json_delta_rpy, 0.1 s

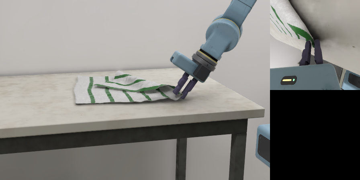R 440 289 871, 8 55 -83, -11 -82 -56, 11. Camera -650 718 1188, 93 -25 -26, -26 -97 1

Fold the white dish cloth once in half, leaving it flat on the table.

{"arm": {"grip": 0.22}}
